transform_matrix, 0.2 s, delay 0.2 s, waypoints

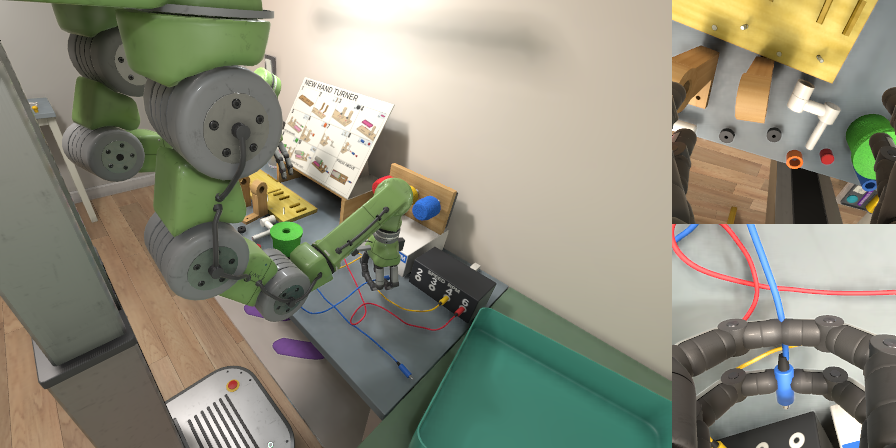R 439 -204 61, -2 0 -100, 39 92 -1, 0, tips 18 -6 129, 18 4 129, -18 11 128, -18 -11 128. L 448 303 187, 0 0 -100, 34 -94 0, 126, tips 18 74 147, 18 -74 147, -18 -74 147, -18 74 147. Base. Camera -60 -540 635, 59 58 -56, 74 -67 7
right matrix: -0.920 0.393 -0.017 0.439 0.393 0.920 0.002 -0.204 0.016 -0.005 -1.000 0.061; gripper: 0.000; thumb: 0.018 -0.006 0.129; index: 0.018 0.004 0.129; middle: -0.018 0.011 0.128; ring: -0.018 -0.011 0.128
left matrix: 0.940 0.340 -0.002 0.448 0.340 -0.940 -0.001 0.303 -0.002 0.000 -1.000 0.187; gripper: 0.126; thumb: 0.018 0.074 0.147; index: 0.018 -0.074 0.147; middle: -0.018 -0.074 0.147; ring: -0.018 0.074 0.147
base: 0.000 0.000 0.000

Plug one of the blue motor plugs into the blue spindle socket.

right matrix: -0.972 0.236 -0.016 0.468 0.236 0.972 0.007 -0.178 0.017 0.003 -1.000 0.057; thumb: 0.019 0.012 0.115; index: 0.018 -0.024 0.105; middle: -0.018 -0.017 0.108; ring: -0.018 0.017 0.107
left matrix: 0.940 0.340 -0.004 0.448 0.340 -0.940 -0.001 0.303 -0.004 -0.001 -1.000 0.187
base: 0.000 0.000 0.001
